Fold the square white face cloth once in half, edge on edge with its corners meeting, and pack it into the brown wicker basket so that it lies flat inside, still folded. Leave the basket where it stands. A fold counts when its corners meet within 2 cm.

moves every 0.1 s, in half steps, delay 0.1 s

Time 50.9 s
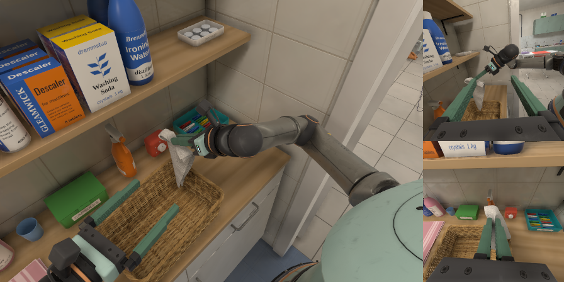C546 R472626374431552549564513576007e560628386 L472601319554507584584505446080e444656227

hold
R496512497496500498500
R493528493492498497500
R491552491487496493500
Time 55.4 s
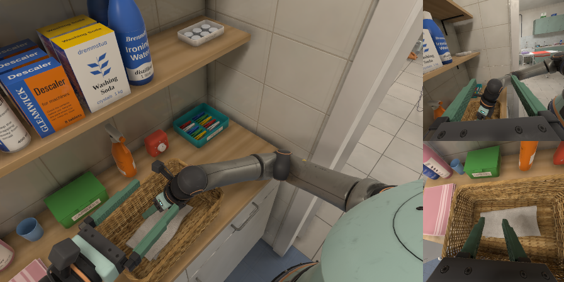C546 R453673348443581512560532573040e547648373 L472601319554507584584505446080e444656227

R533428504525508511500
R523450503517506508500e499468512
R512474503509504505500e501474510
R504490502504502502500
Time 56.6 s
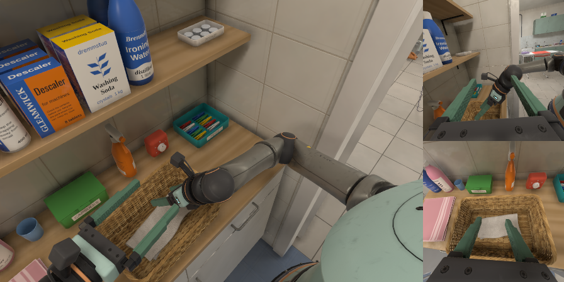C546 R464654348439573532563521574055e547637377 L472601319554507584584505446080e444656227

R551474486503500488500e506436513
R549474486503502488513e505434511
R547474488503502490500e505438507
R537480490503500492504e506448503
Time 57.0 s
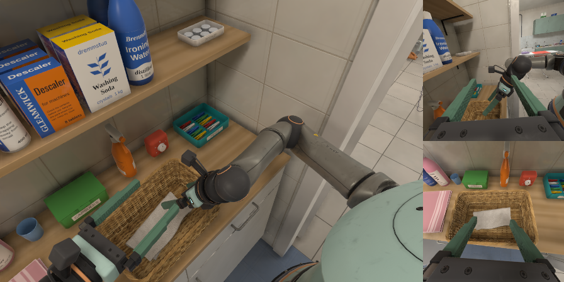C546 R474649345445576534565514575077e548624380 L472602319554507584584505446080e444656227

R525486493501500494500e504460500
R514494496
R506496499500500498500
hold
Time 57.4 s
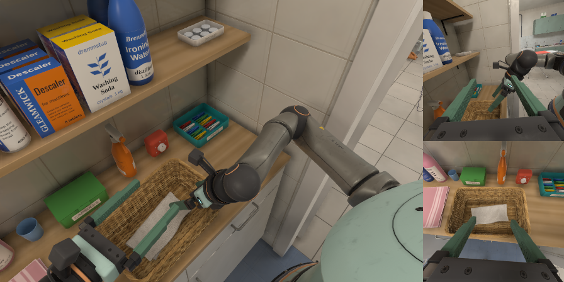C546 R479646344448578534565511575080e550616381 L472601319554507584584505446080e444656227

hold
hold
R498508502500500496496e500496500
R497516508499502494484e502494502
R496528517499502490500e502496500
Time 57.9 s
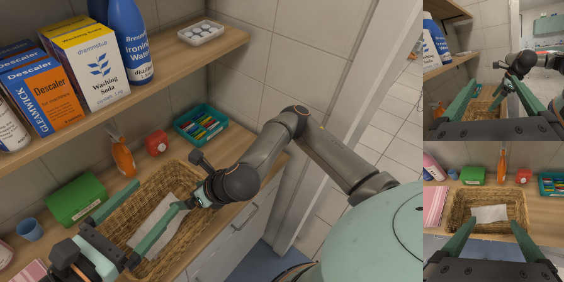C546 R479647344449579534566510575080e550615381 L472601319554507584584505446080e444656227

R495538523500502486480e498508498
R493544525500502482500e496514498
R493548525498502482482
R495548527498502482500
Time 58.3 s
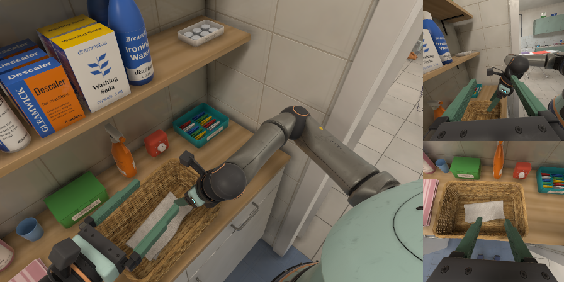C546 R478655348458584535567503574051e550616381 L472601319554507584584505446080e444656227

R495548527500502482482
R493550527500502482500
R493550525500502482487
R497556525498502482500
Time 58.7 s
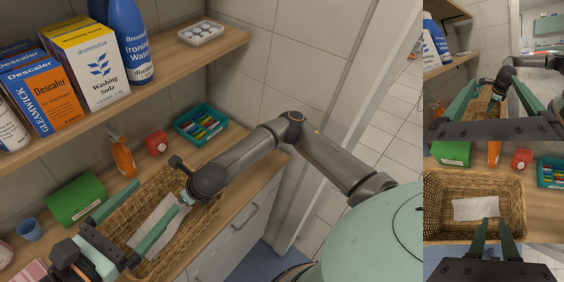C546 R477665354470589535568494573024e548620380 L472601319554507584584505446080e444656227

R497562525498502484494
R499570524499502488500
R499572522497500488497
R500570520497500488500
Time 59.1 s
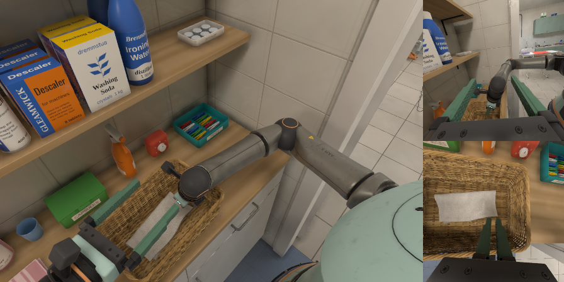C546 R476679359482592534568487572010e547625379 L472601319554507584584505446080e444656227

R500564516497502490495
R500550514499502492500
R501532510
R500514504
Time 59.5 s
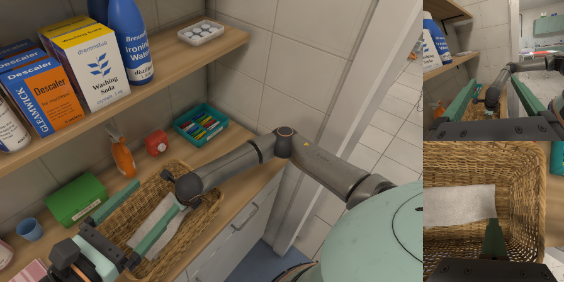C546 R476693363490594532568483572000e546631378 L472601319554507584584505446080e444656227

hold
hold
R495508507498500500500
R492518515
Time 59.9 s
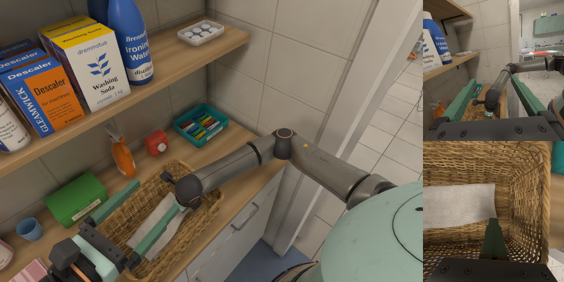C546 R476695364490594533568482572000e546632378 L472601319554507584584505446080e444656227

R488528522498500498500
R485534526496500498500
R485534526
R488534520
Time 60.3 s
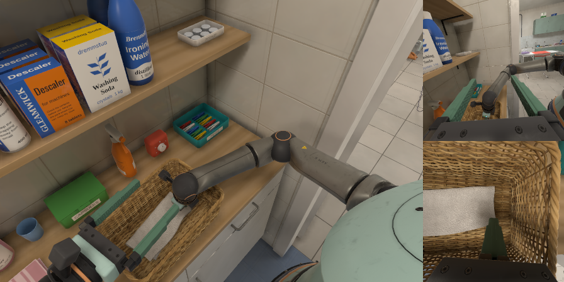C546 R473700368491595531568483572000e545634377 L472601319554507584584505446080e444656227

R493530513500500502500
R497526508
R499520506
R498514502
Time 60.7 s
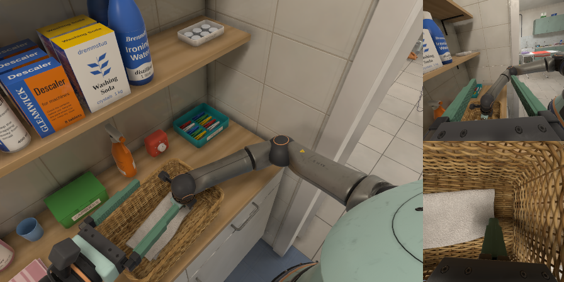C546 R472707371490595530568484572000e545637376 L472601319554507584584505446080e444656227

R500510502
hold
hold
R505510505500500498500
R507510511502500498500
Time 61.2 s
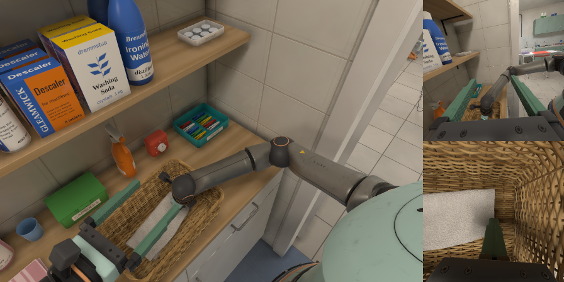C546 R472708371490595530568484572000e545638375 L472601319554507584584505446080e444656227

R512508519503500496500
R517508522505502493500
R517508522
R514508518503500496500
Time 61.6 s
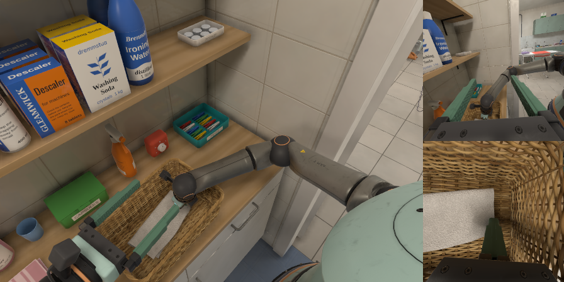C546 R473708374492594532567482572000e545638376 L472601319554507584584505446080e444656227

R511508511
R507508505
hold
R504508503
hold
R504500503
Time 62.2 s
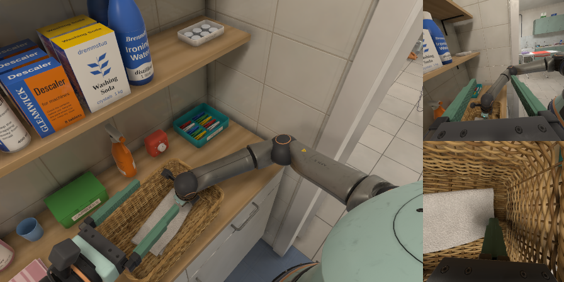C546 R474707376492594533567480572000e546637377 L472601319554507584584505446080e444656227

R502488502
R494474497498502502500
R483460492495504509500
R470452485494506517500
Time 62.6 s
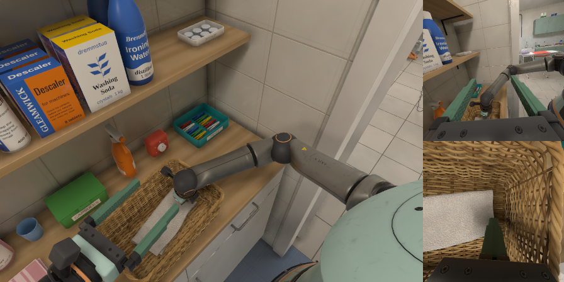C546 R474704376492594532568481571000e546636377 L472601319554507584584505446080e444656227

R460454485495506523500
R464466486494506521500
R475478489496506515500
R485488494
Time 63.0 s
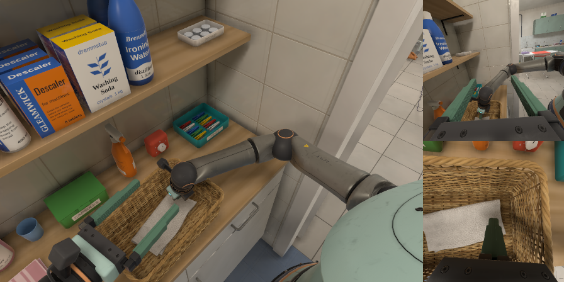C546 R466695373480594529573495568000e547633378 L472601319554507584584505446080e444656227

hold
hold
hold
R500504502500498502510
R499510506500496502517
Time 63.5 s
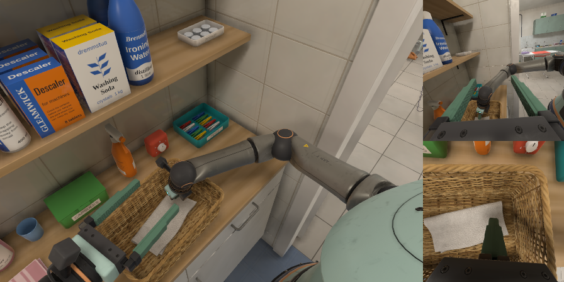C546 R465694372478593529573496568000e546633378 L472601319554507584584505446080e444656227

R499518510500496502500
R499524512500494504522
R498526514501494506500
R495524513499494506509
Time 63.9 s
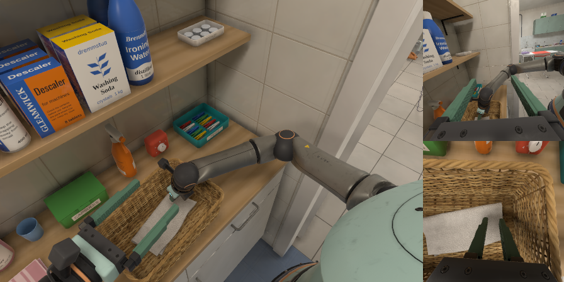C546 R465698374475593528571498571029e548635379 L472601319554507584584505446080e444656227

R497526510498494504500
R497528510
R497528506
R496528502
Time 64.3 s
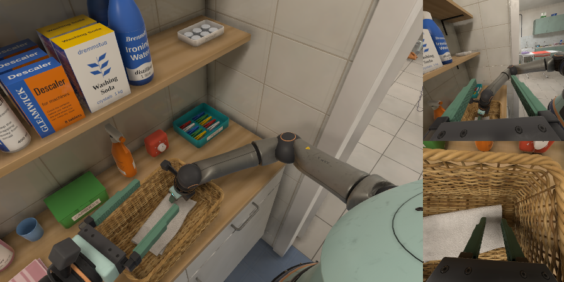C546 R464704377472592527569500573035e550638379 L472601319554507584584505446080e444656227

R498524502
R498516502
R500510502
R500510502500500500490
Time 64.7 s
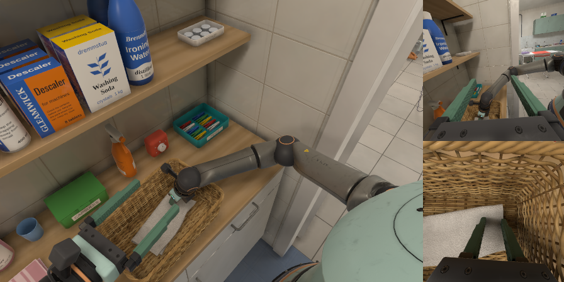C546 R464707377471592527569500573034e550640378 L472601319554507584584505446080e444656227

R500510500
R500510498500500498490
R498510496500500498490
R497508494500500498490
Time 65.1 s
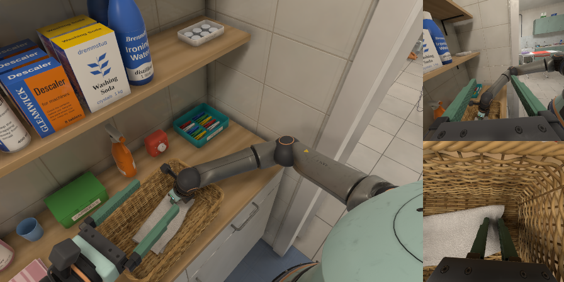C546 R463707376471592527568501573017e549640378 L472601319554507584584505446080e444656227

R497508494
R497510494500500498494
R495508493500500498494
R497508492
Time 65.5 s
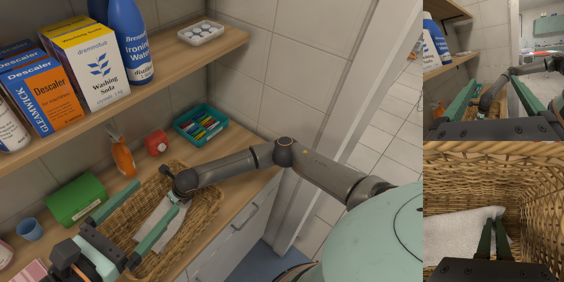C546 R462707376471592527569500573008e548640377 L472601319554507584584505446080e444656227

hold
hold
R499500494498500500500
R499490492
R497470488500500502500
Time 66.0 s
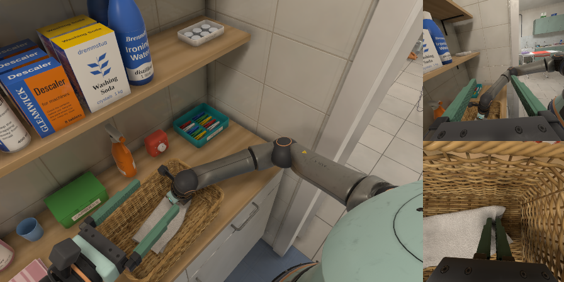C546 R462707375471592527569500573008e547640377 L472601319554507584584505446080e444656227

R494450485502500502500
R492440481502500502500
R489440473502500502500
R486442469502500504500
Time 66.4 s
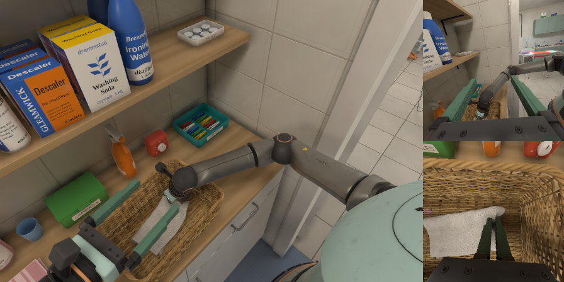C546 R461698372470591528568500573008e547636377 L472601319554507584584505446080e444656227

R484448468502500504500
R487460475502500502500
R490474485
R495488493
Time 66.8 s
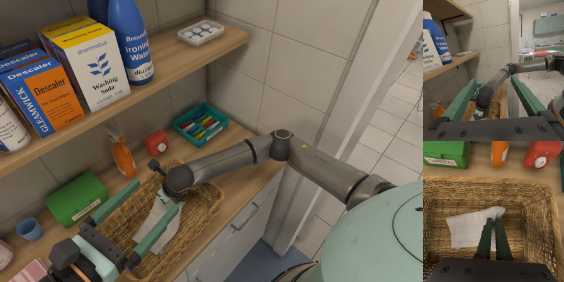C546 R458687366468590530568500573008e543631376 L472601319554507584584505446080e444656227

hold
hold
hold
R500498500504500498500
R498496500507500493500
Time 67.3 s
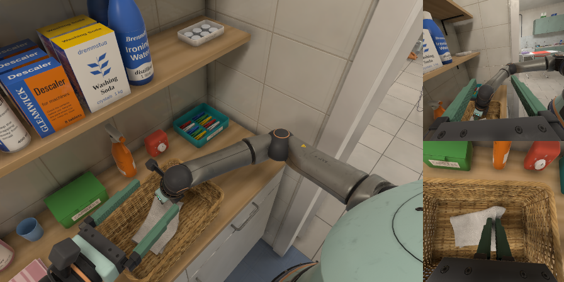C546 R457685365468590530568500573008e542631375 L472601319554507584584505446080e444656227

R496494497511500489500
R495492495514502482500
R495490493517502478500
R493488493519500476500
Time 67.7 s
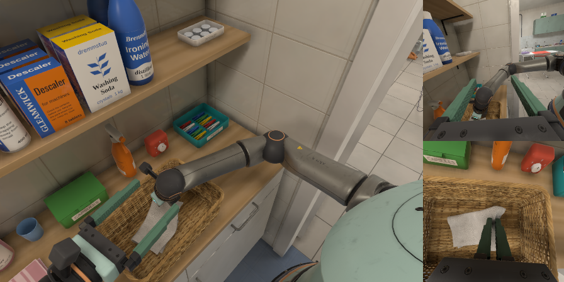C546 R456684364476590537568489572007e537628371 L472601319554507584584505446080e444656227

R493488493521500475500
R495488495521500475500
R495486495519500478500
R495488495518500480500
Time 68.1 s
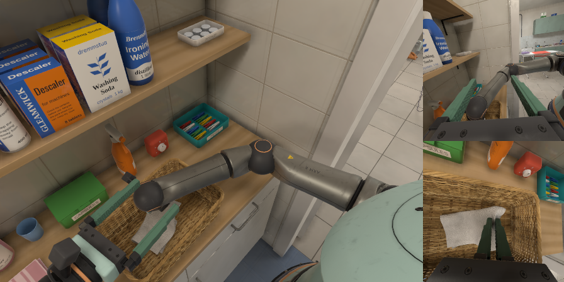C546 R455682363492586550564466569007e527625359 L472601319554507584584505446080e444656227

R496490497512500486500
R498492496507500491500
hold
R500500498502500500500
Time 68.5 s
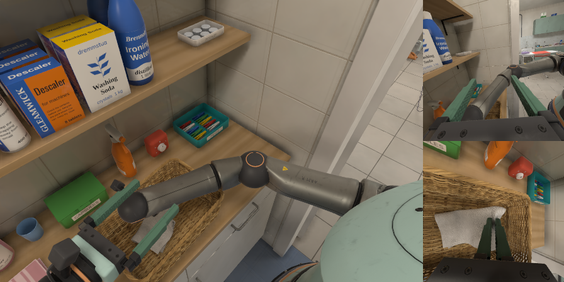C546 R454680362502582558559452565007e521624349 L472601319554507584584505446080e444656227

hold
hold
hold
L491500489
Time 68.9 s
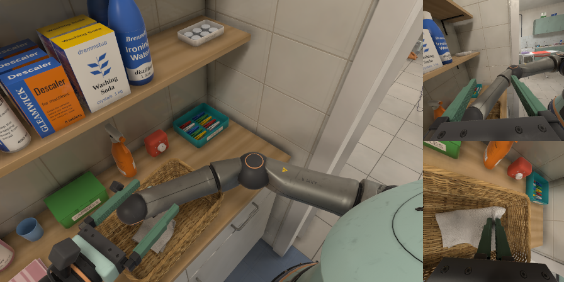C546 R454680361502581559559452565007e521624349 L472601319554507584584505446080e444656227

L477500475
R496494497498502502500 L456500455
R491486491495502505500 L441500441
R486472482489504511500 L431500430
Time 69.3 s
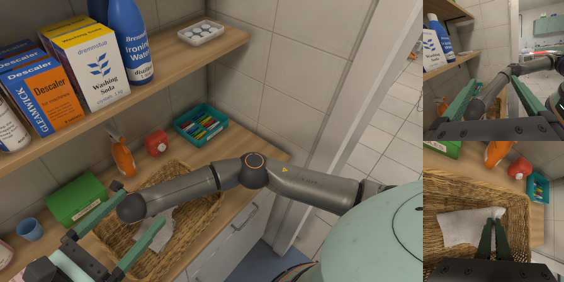C546 R454679361502582558560453565007e521623349 L465601312553507584584505446080e445656223

R481462474484506518500 L428500424
R476454469481506522500 L431500426
R474450465481506522500 L438500433
R473450463481508522500 L452500449
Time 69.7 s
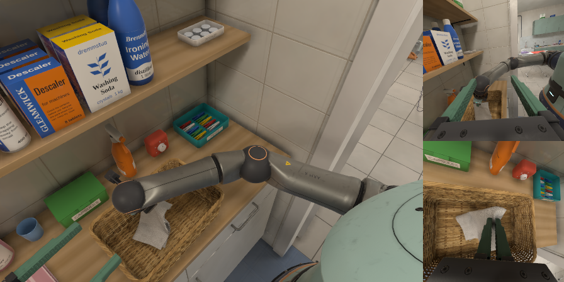C546 R449671355492588547568470567007e522619350 L450601296553506584584505446080e446655215

R471452461481508524500 L470500467
R469452459483508526500 L486500486
R469452457485508526500 L496500497
R471458459485508526500
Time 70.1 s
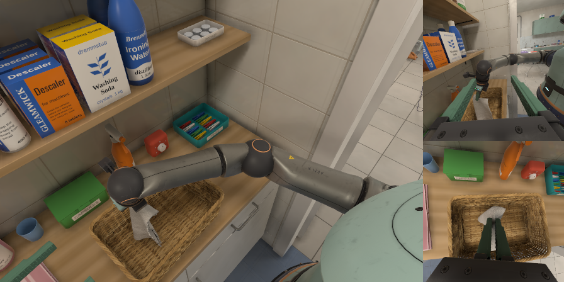C546 R443660347479591536576492565007e522615351 L445601290554507584584505446080e447654212

R473462463487508524500
R481472474492506517500
R488482481495502511500
R493492491
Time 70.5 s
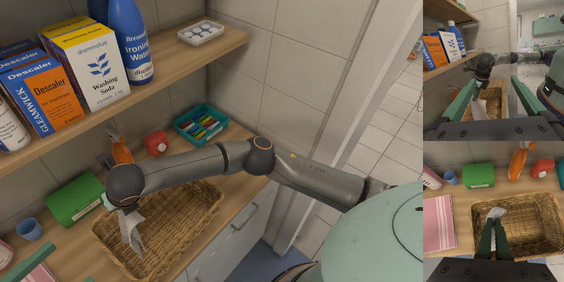C546 R438652339467589530579509561007e522612350 L445601290554507584584505446080e447654212

R498498498498500502500
hold
hold
hold
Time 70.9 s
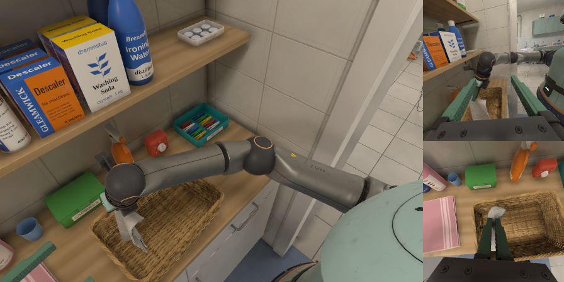C546 R438652339465589529579511561007e522612350 L445601290554507584584505446080e447654212

hold
hold
hold
hold
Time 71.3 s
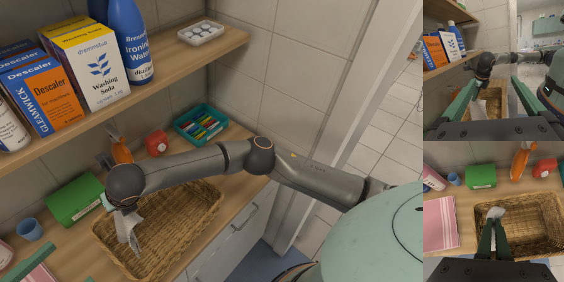C546 R438652339465589529579511561007e522612350 L445601290554507584584505446080e447654212

hold
hold
hold
hold
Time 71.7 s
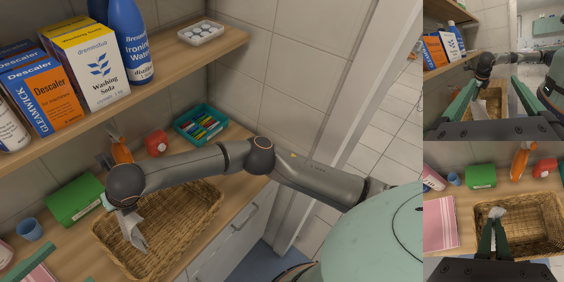C546 R438652339466589529579511561007e522612351 L445601290554507584584505446080e447654212

hold
hold
hold
hold
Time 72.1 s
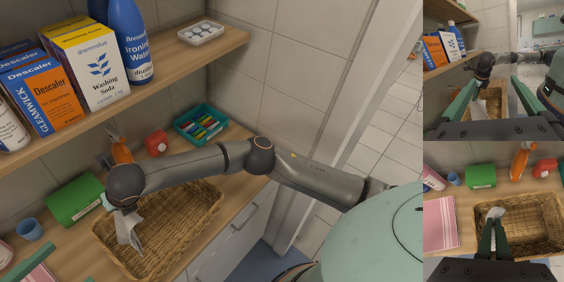C546 R438652339466589529579511561007e522612351 L445601290554507584584505446080e447654212

hold
hold
hold
hold
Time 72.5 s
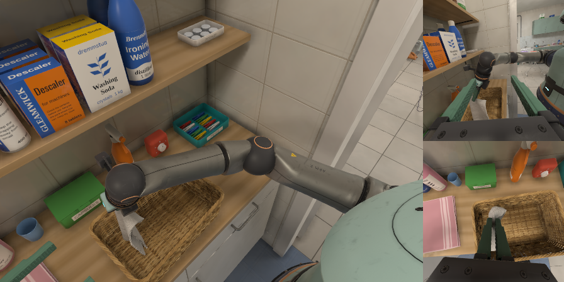C546 R438652339466589529579511561007e522612351 L445601290554507584584505446080e447654212

hold
hold
hold
hold
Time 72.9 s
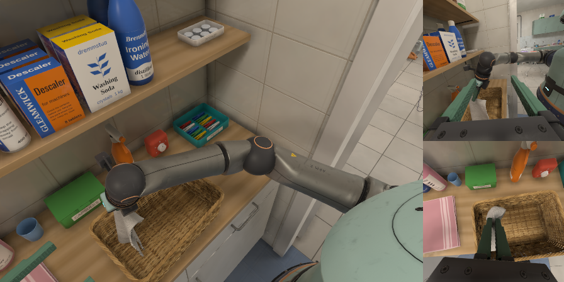C546 R438652339466589529579511561007e522612351 L445601290554507584584505446080e447654212

hold
hold
hold
hold
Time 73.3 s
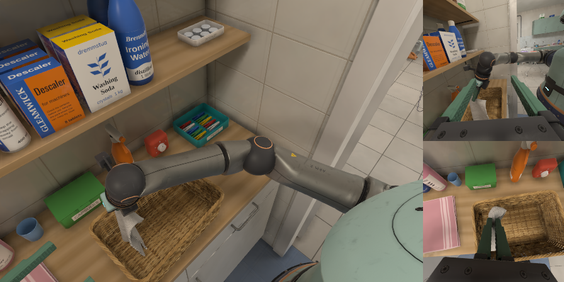C546 R438652339466589529579511561007e522612350 L445601290554507584584505446080e447654212

hold
hold
hold
hold
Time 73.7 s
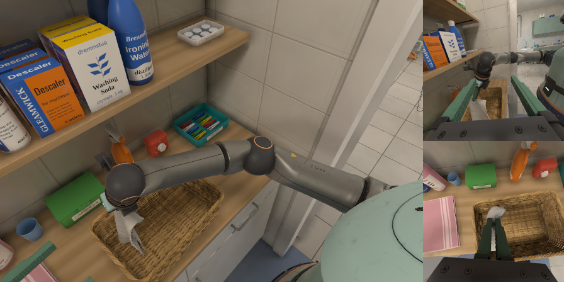C546 R438652339466589529579511561007e522612350 L445601290554507584584505446080e447654212

hold
hold
hold
hold
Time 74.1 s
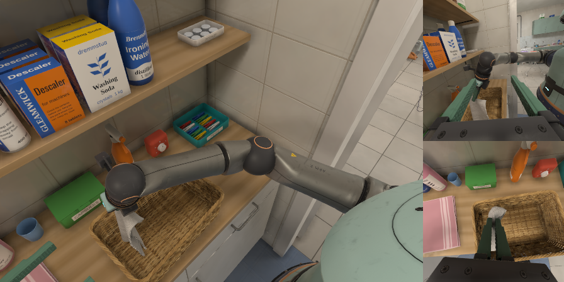C546 R438652339466589529579511561007e522612351 L445601290554507584584505446080e447654212

hold
hold
hold
hold
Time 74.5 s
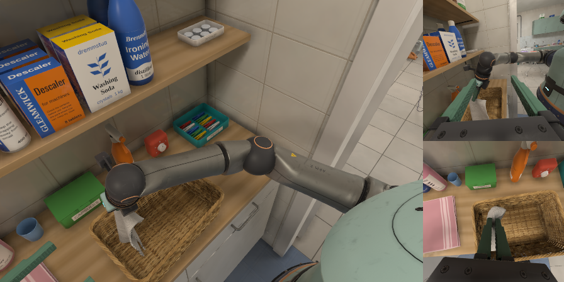C546 R438652339466589529579511561007e522612351 L445601290554507584584505446080e447654212

hold
hold
hold
hold
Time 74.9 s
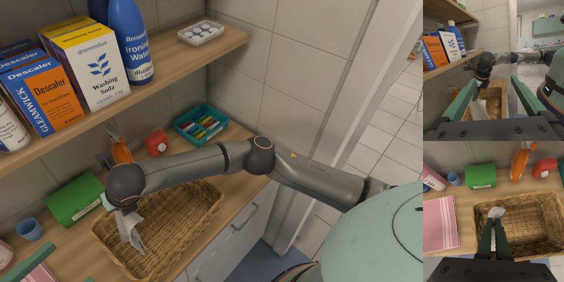C546 R438652339466589529579511561007e522612351 L445601290554507584584505446080e447654212

hold
hold
hold
hold
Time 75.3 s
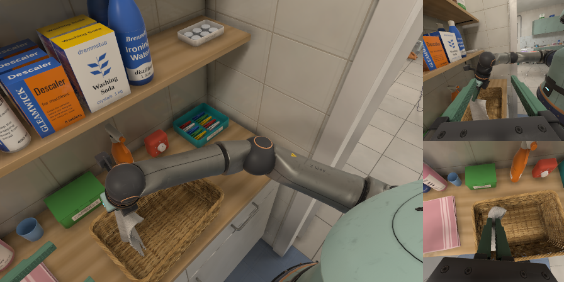C546 R438652339466589529579511561007e522612351 L445601290554507584584505446080e447654212

hold
hold
hold
R493502491497504504500
R486506484491510509500
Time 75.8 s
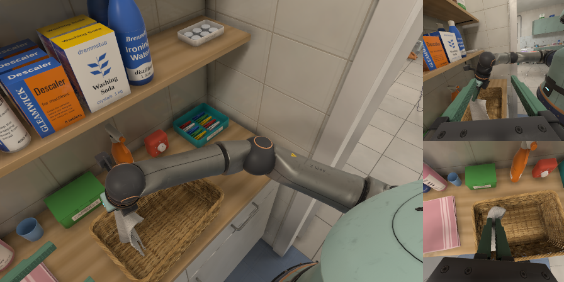C546 R438652339466589529579511561007e522612351 L445601290554507584584505446080e447654212

R483514480489512511500
R486522484489512511500
R504530503497508504500
R525536527503502494500
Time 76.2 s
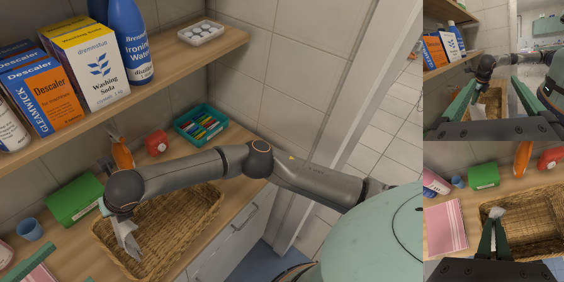C546 R435655335461589526582520553007e522615350 L445601290554507584584505446080e447654212

R537542540507498489500
R539544542507496487500
R539544540506496485500
R539542540508496485500
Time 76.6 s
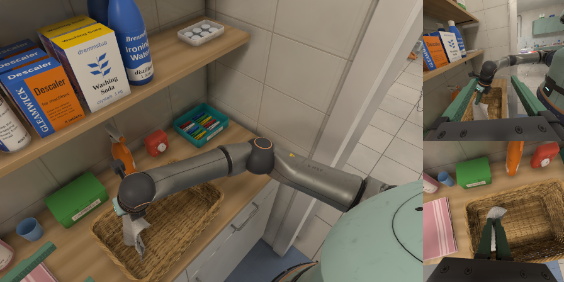C546 R441663342467590529583513554007e525619356 L445601290554507584584505446080e447654212

R537544540508494485500
R537544542508494485500
R537544540508496485500
R537546540506498485500
